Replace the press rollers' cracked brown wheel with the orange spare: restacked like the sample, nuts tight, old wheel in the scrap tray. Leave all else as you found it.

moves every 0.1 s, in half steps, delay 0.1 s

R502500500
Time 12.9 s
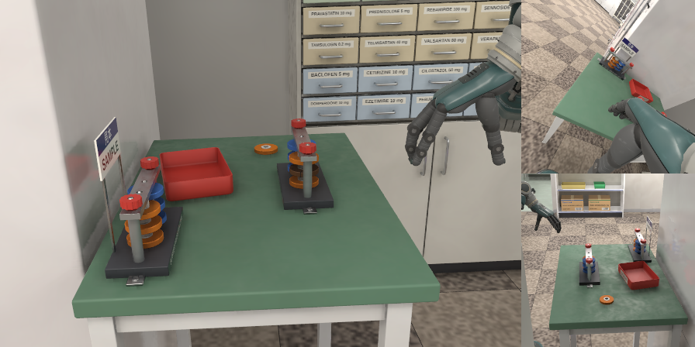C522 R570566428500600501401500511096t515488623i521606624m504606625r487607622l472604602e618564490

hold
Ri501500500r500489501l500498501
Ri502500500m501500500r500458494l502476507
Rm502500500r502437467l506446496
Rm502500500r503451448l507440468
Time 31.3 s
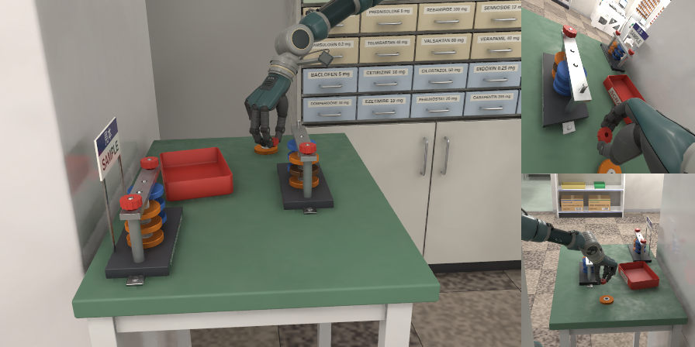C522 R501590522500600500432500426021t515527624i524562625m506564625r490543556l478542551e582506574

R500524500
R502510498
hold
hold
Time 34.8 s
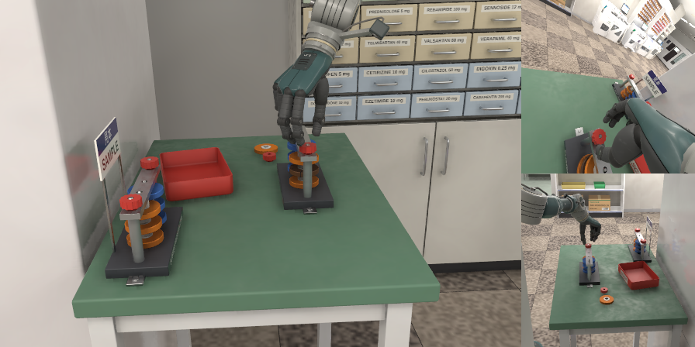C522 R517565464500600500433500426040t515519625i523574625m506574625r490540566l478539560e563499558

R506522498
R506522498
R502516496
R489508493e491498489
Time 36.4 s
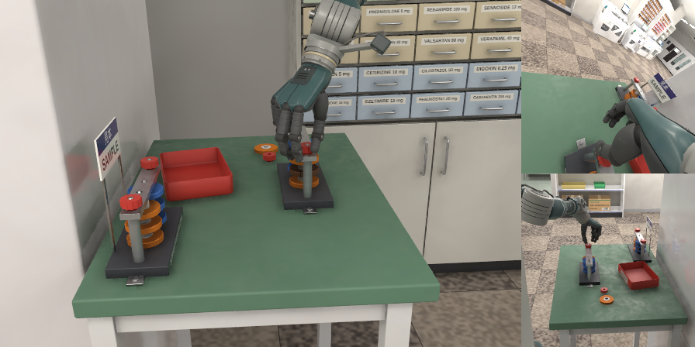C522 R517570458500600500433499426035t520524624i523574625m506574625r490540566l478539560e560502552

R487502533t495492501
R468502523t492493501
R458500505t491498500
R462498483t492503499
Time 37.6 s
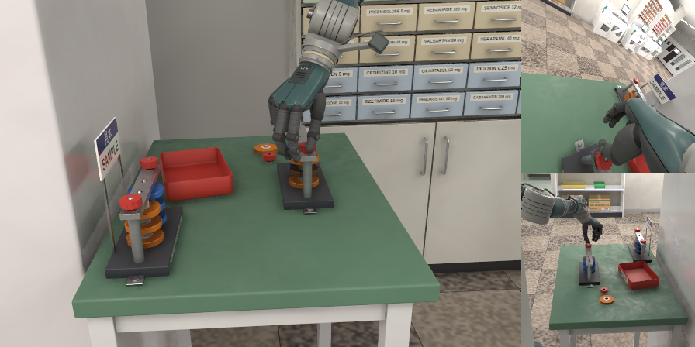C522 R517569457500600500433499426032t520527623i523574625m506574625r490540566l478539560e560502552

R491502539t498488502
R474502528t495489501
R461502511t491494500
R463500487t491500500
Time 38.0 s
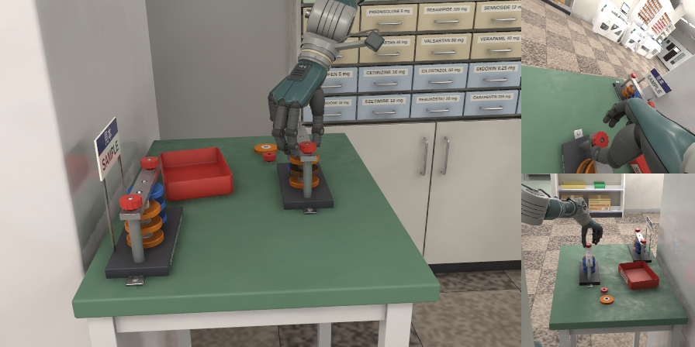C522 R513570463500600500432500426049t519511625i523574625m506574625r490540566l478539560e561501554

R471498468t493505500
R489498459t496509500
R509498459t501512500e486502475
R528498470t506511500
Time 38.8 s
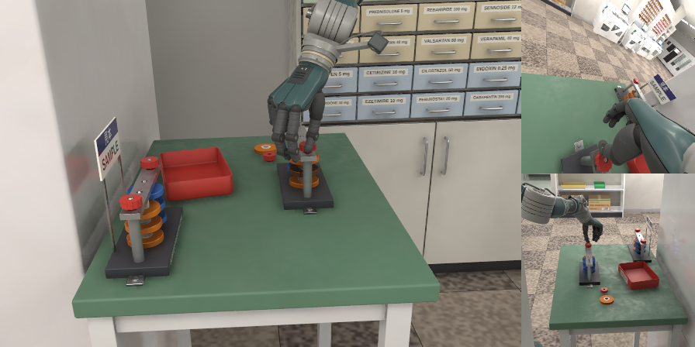C522 R517569457500600500433499426031t520528623i523574625m506574625r490540566l478539560e559502551

R495502539t500490501
R476502528t496490501
R463502515t492492501
R459502495t490498500
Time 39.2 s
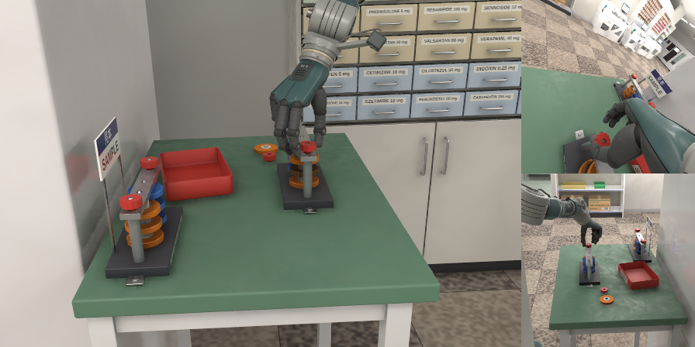C522 R512570463500600500432500426049t520510625i523574625m506574625r490540566l478539560e561501554

R464500475t490505500e477490470
R483498461t494509500e479498468
R504496455t499511500e486506473
R525496466t504511500e495510486
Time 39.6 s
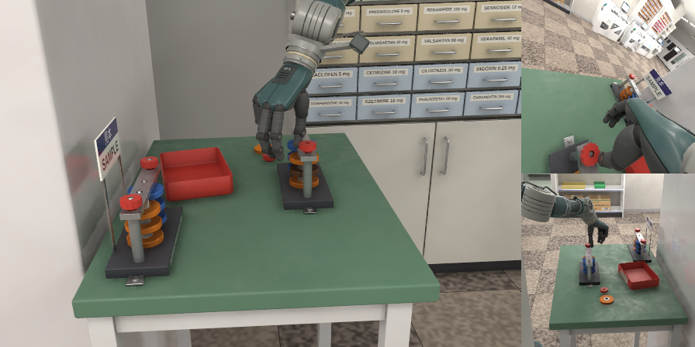C522 R509570457500600500433500426044t506516624i523574625m506574625r490540566l478539560e557500548

R539498481t508508500e502508500
R544500502t509502500
R538502521t507497501
R521502534t505493501
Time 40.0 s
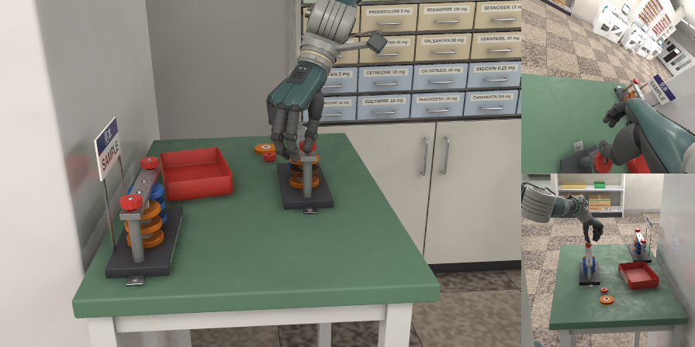C522 R516569456499600500433499426030t517530623i523574625m506574625r490540566l478539560e559501551

R501504538t501489502
R481504532t497488501
R466504521t492490501
R458502502t490495500
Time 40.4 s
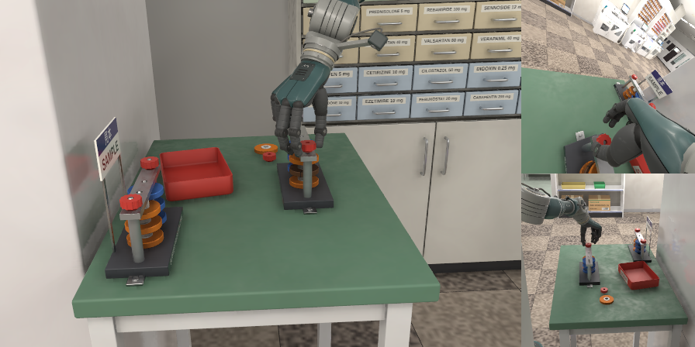C522 R513570463500600500432500426049t521511625i523574625m506574625r490540566l478539560e561500554

R462500481t489503500
R479498464t492508500
R498496456t497511500e481500469
R521496462t502512500
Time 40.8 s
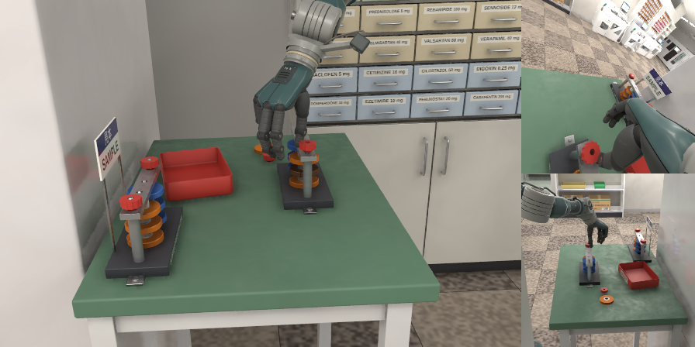C522 R509570457500600500433500426046t506513624i523574625m506574625r490540566l478539560e557500549

R536498477t507510500
R544500496t510504500
R540502517t510498501
R525502532t507493501
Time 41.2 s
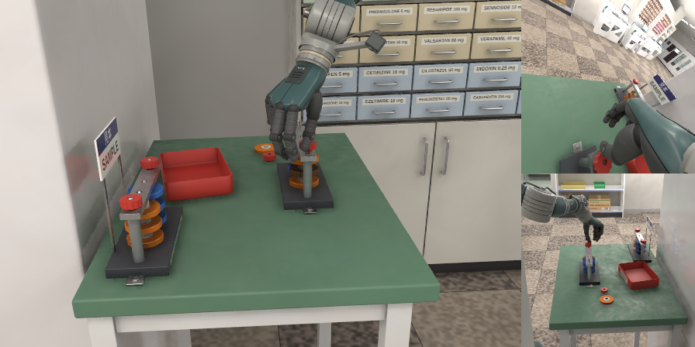C522 R516569455500600500433500426032t516528623i523574625m506574625r490540566l478539560e559501551

R505502540t502492501
R483502534t498492501
R468502521t495496500
R462502497t495500500
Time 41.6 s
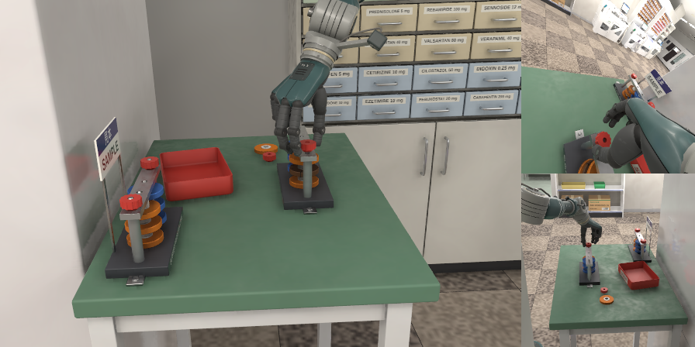C522 R514569463500600500432500426045t518514625i523574625m506574625r490540566l478539560e561500555

R466502479t496504500e480492472
R481498463t499506500
R498498458t502507500
R519498464
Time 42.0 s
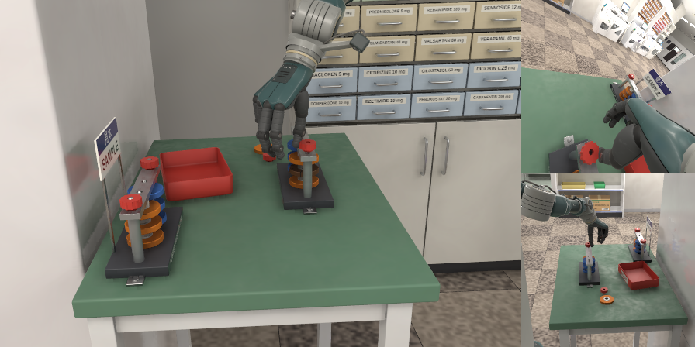C522 R509569456500600500433500426038t512521624i523574625m506574625r490540566l478539560e557499549

R534500475t504502500
R540500495t504499500
R535502515t503497500
R523500530t501495500
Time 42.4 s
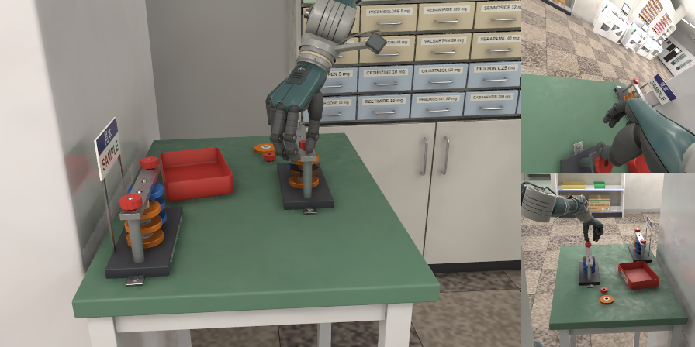C522 R516569456500600500433500426036t519523624i523574625m506574625r490540566l478539560e559501550

R511500535t498495500
R505498534t496496500
R504496526t496499500
R503496512t497500500
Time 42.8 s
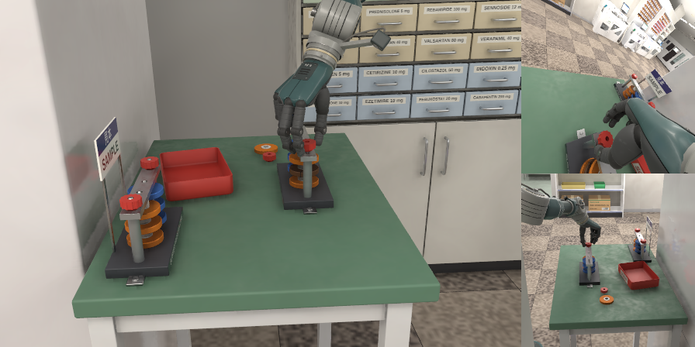C522 R517569463500600500433500426041t516518624i523574625m506574625r490540566l478539560e562500556

R502498502t499501500
hold
hold
Rt500502500i500497500m500497500
R502500498t500505500i500495500m500495500
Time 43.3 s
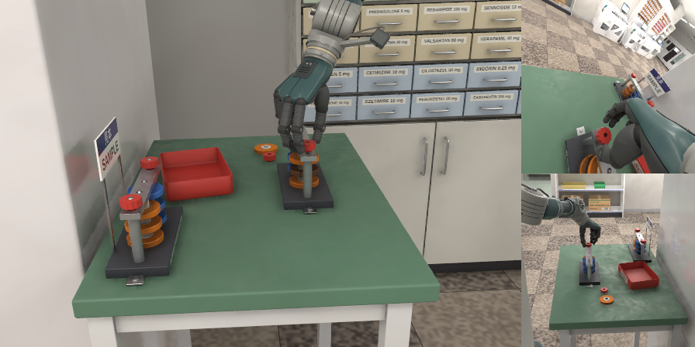C522 R517569464500600500433500426040t515519624i523574625m506574625r490540566l478539560e563500557

Ri500495500m500495500
Rt500504500i500495500m500495500
R502500498t500504500i500495500m500495500
Ri500495500m500495500
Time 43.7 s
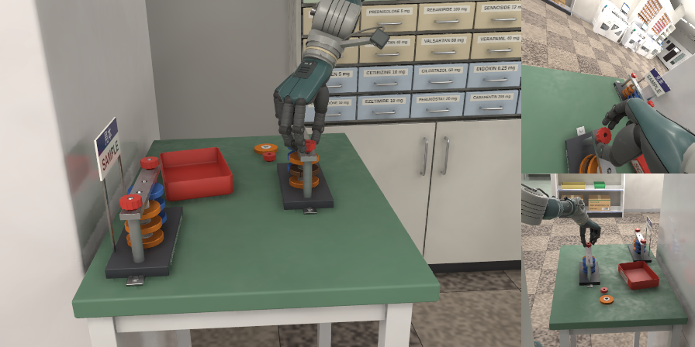C522 R517569464500600500433500426028t515524624i523567625m506567626r490540566l478539560e563500557

Rt500499500i500495500m500494500
R502500498i500495500m500494500
Rt500504499i500499499m500498499
Rt501513498i499497499m500497498r500500498l501501498
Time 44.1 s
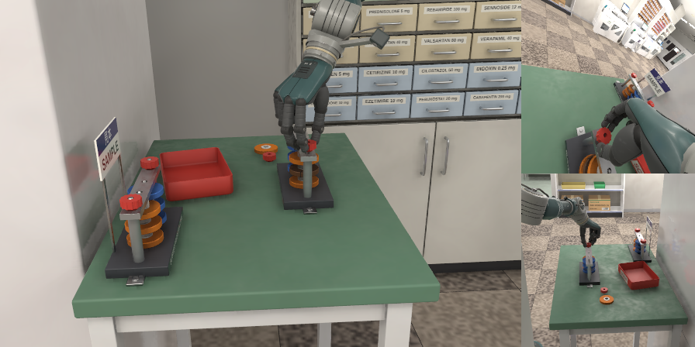C522 R517569464500600500433500426024t515524624i524563625m506563626r490540566l478539560e563500557

R504498498t502520496i499494498m500494497r500500497
R502494498t502519495i499492497m499492496r500500497l501500497
Rt502519495i499489497m499490496r500500497l500500497
Rr500500497
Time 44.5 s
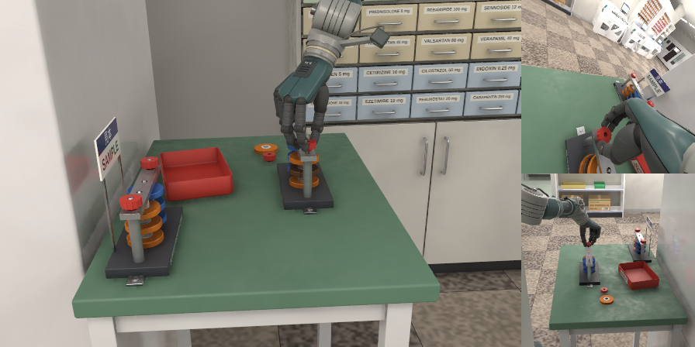C522 R517568464500600500433500426021t515527624i524563625m506563625r490540563l479539556e563500557

Rr500500497l500500498
Rr500500497l501501498
R502498498t501513497i498493498m500494498l501501498
R502494498r500501497l500501498
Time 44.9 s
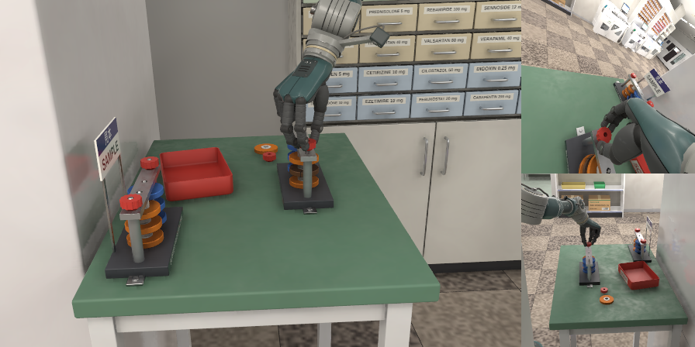C522 R517568464500600500433500426022t515526624i524563626m506562625r490540559l479540553e563500557

R502486498l500500498e496486498
R504470496l500501498
R507460487
R512476471r500501499l500501499
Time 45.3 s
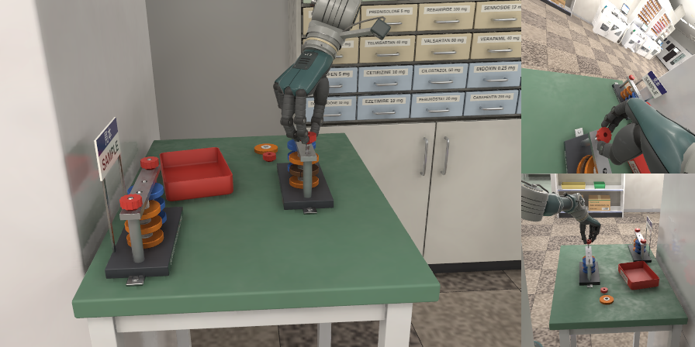C522 R518562462499600500433499426022t515526624i523563626m506562625r490541557l479542551e562496557

R518506452
R523540440
R523562436r499502499
R523576440e488558447
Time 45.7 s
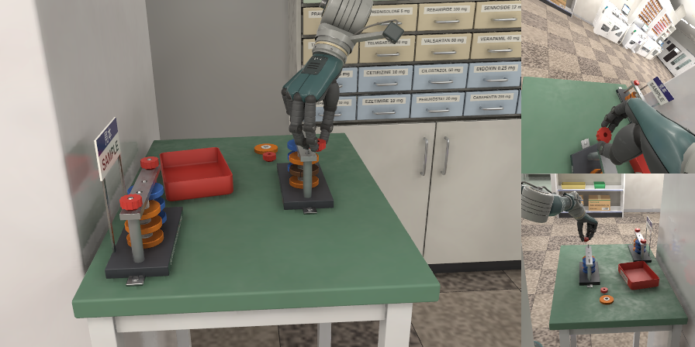C522 R522572450500600500433500426022t515526624i523563626m506562625r490543556l478542551e558503548

R524582446t501515496e494558448
R522584450i499491497m500493497e500560452
R518580456t501518495m500492497e506560455
R512566473t501520495i499490497m500491497e509546469
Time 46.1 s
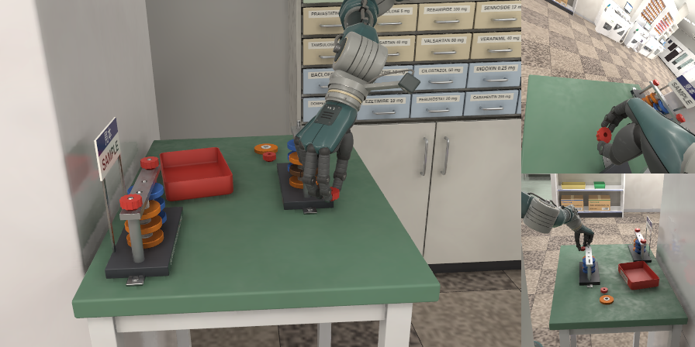C522 R526588441500600500433500426021t515526624i524563625m506562625r490543556l478542551e558516537

R507546489e509530483
R504526496t502519494i498490497m500491496e505516494
R502510498
hold
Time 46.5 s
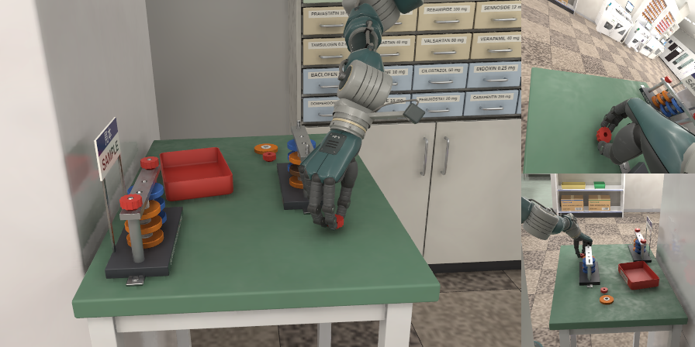C522 R526594440500600500433500426021t514527624i524563625m507562626r490543556l478542551e559520535

hold
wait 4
Rt503519495
hold
hold
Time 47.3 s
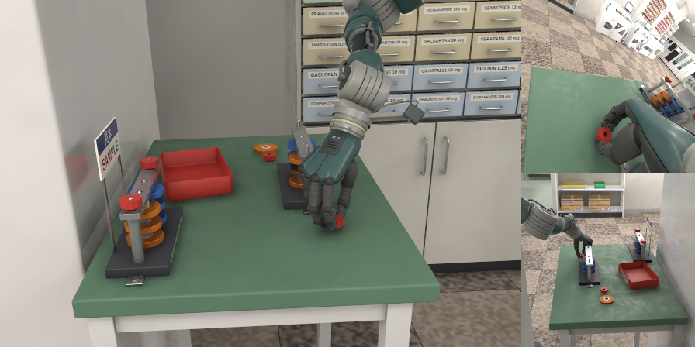C522 R526594440500600500433500426021t514527624i524563626m507562625r490543556l478542551e559520535

R502502500t501510498i499495499m500496499
R502504500t499500500i500500501m500500501
Rt500499500i500501500m500501500
Rt500499499i500501499m500501499
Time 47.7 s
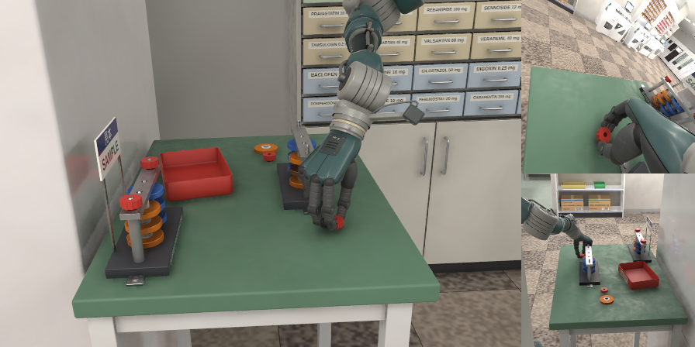C522 R526595440500600500433500426024t514525625i524564626m507563626r490543556l478542551e559521535

Rt500499499i500502499m500502499
R502494498500502500500t500498500i500503500m500503500
R500470498500508500500t500493500i500509500m500510500r500498504l500499503
R500442502500516500500t501492501i500510500m500511500
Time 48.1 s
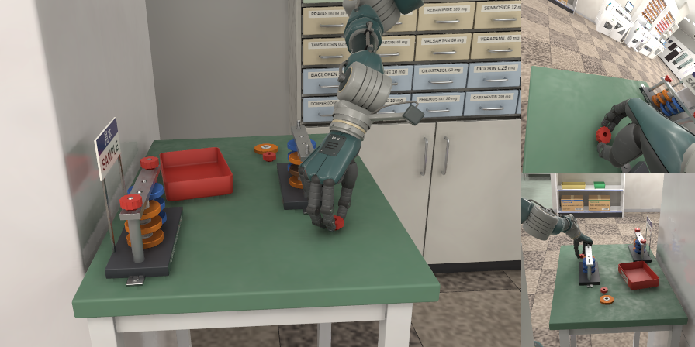C522 R527594440500600500432500427029t514523624i524567626m507566626r490543556l478542551e559520536

R499422510502524500500t501496501r500498507l501498506e494474519
R496414522502530500500t500499500l500499503e492466523
R491416541500532500500r500500504l500500503e499466532
R489428557500532500500r500500502l500500502e508468544
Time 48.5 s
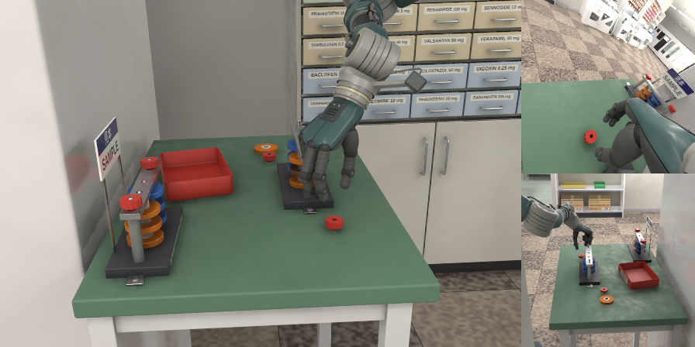C522 R525575445500600500417500444044t515517624i524576625m507576626r490540563l478540557e558514541

R486444571502532500500r500500502e514472549
R483458580502532500500r500500502e521476554
R483474586502532500500l501500501e529484558
R483486590502532500500e533486555
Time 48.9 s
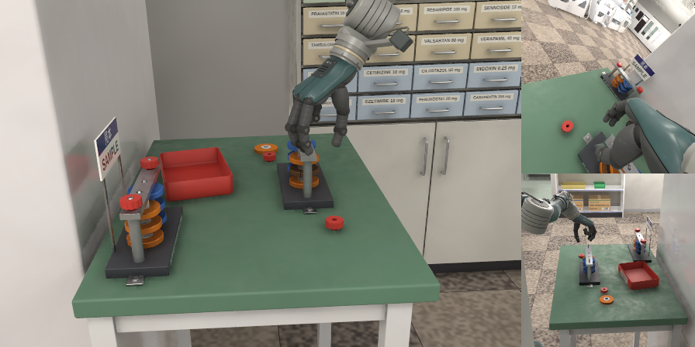C522 R522565460500600500407500463044t515517624i524576625m507576626r490540566l478540558e563509553

R483500590500532500500e539492555
R481510586500532500500l500499501e538498545
R487520563502532500500e526508526
R493524539502530500500e513514507
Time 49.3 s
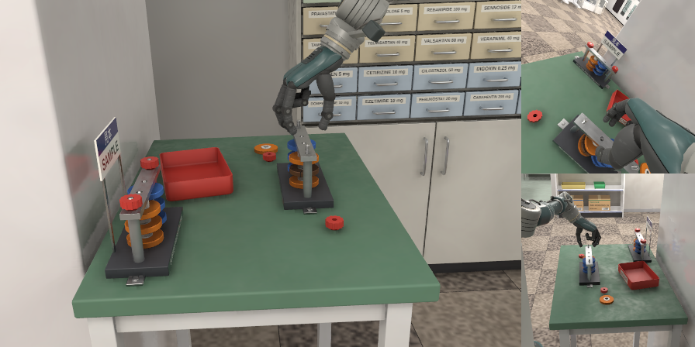C522 R517567481500600500401500489044t515517624i524576625m507576626r490540566l478539560e570509562

R496518518502518502500
hold
R502502500
R504500498500500500500
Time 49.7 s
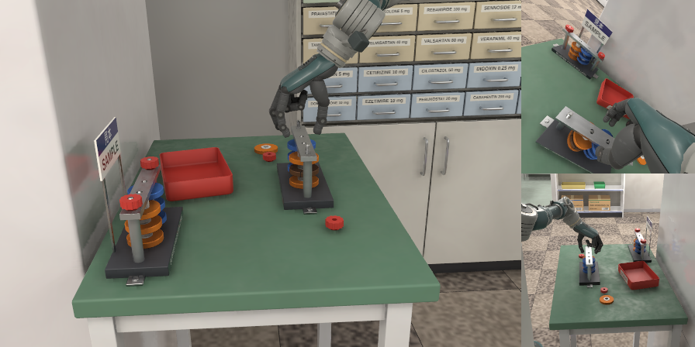C522 R517569484499600500400499497044t515517624i524576625m507576626r490540566l478539560e571510562

hold
hold
hold
R502508498t500505500i500495500m500494500
R504516498500498500500
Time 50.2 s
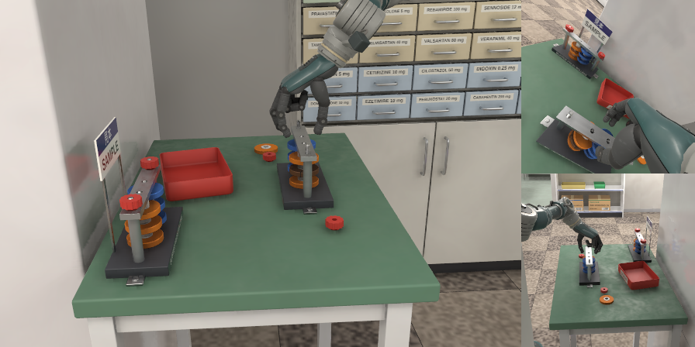C522 R517570484500600500400500497042t515518624i524575625m507575626r490540566l478539560e571511562

R504520496i500495500m500494500
R502518498t500504500i500495500m500494500
R502510498t500504500i500495500m500494500
Rt500504500i500495500m500494500
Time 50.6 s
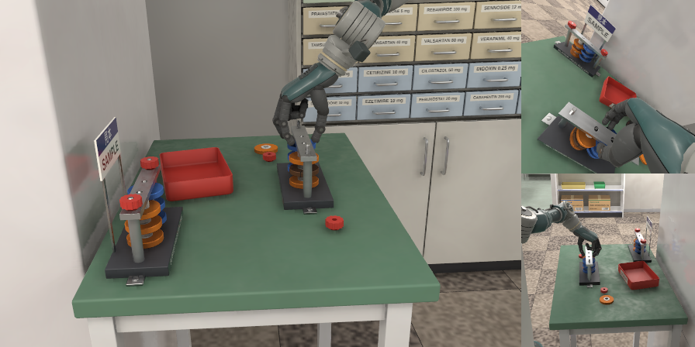C522 R517574484500600500400500497027t515524624i524567625m507566626r490540566l478539560e572512562

Rt500504500i500495500m500499500
Rt500499500i500494500
Rt501504499i499498499m499496498
Rt501511497i499495498m499492497r500500498l501501498
Rt502519495i498492497m499490496r500500497
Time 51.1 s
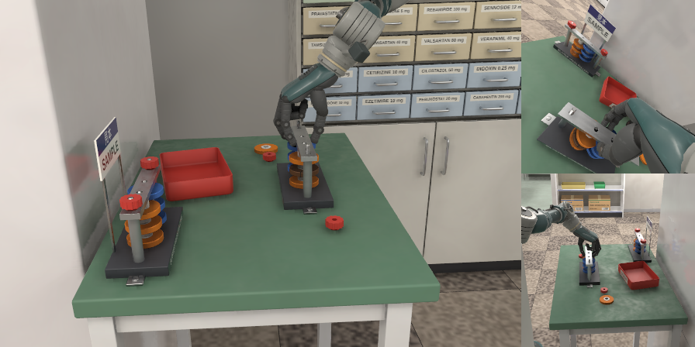C522 R517574484500600500400500497024t515525624i524565625m506565625r490540566l479539559e572512562

Rt502519495r500500497l501500497
Ri499491497m500490496r500500497l501500497
Rr500500497
Rr500500497l500500498
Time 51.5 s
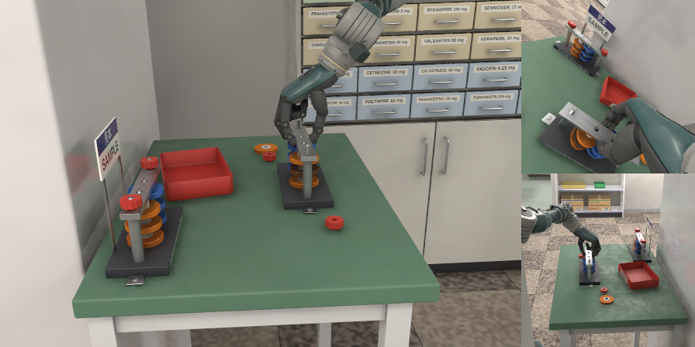C522 R517574484500600500400500497023t515527624i524564625m507565625r490540561l479540555e572512562

Rt501518495r500500497l500500498
R502496498
R502480498m499490497r500501497l500501498
R502462498
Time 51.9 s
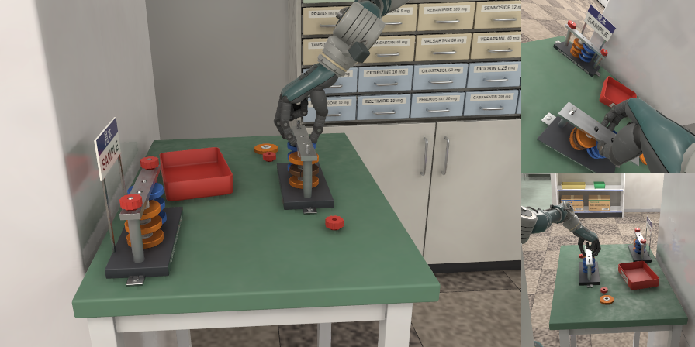C522 R517572484500600500400500497023t515526624i524564625m506564625r490540559l479540553e572512562

R504452498
R502450496500502500500r500501499l500501499e490472503
R491442491500508500500
R478442482502512500500
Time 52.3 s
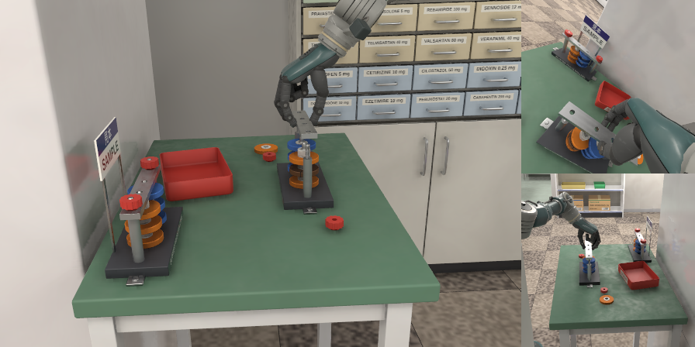C522 R516561483500600500400499499023t514526624i524564625m506564626r490542557l478541552e569507562

R457476467502512500500m500490496r499501499l500501499
R440516455500512500500
R436552451500512500500
R438570453500512500500e470534430
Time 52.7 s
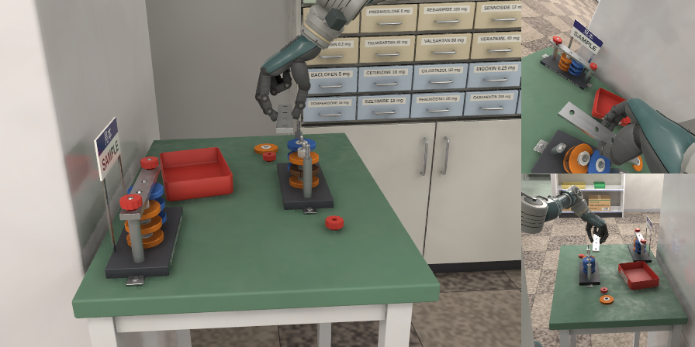C522 R503565474500600500400500510023t514526624i524564625m507564626r489542556l478542551e561509550

R444582458500514500500e476536430
R449586462500514502500e482540427
R455592466500512502500e490544429
R461592471500512502500e496544430
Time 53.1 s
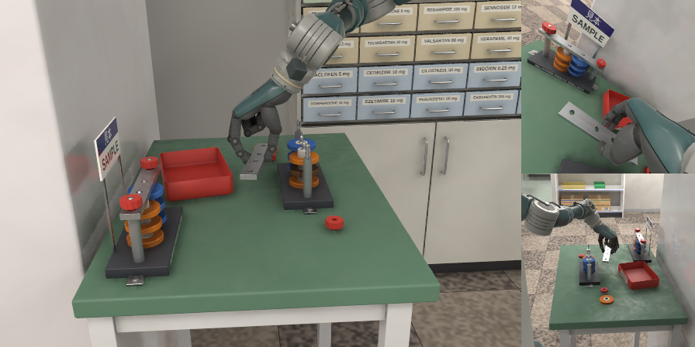C522 R492584466501600500402501519023t514526624i524564625m507564626r489542556l478542551e557517535

R476576482500510502500e502536448
R491556491500506502500e505526467
R500532496e505516484
R502514498e501506494
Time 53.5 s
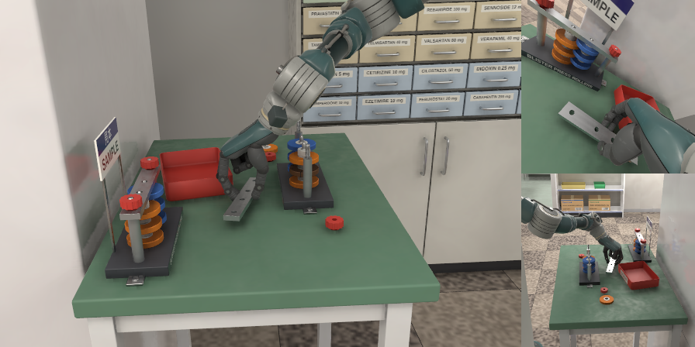C522 R489594464500600500403500523023t514526624i524564625m507564626r489542556l478542551e558523527

hold
hold
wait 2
R502502498
R502504498
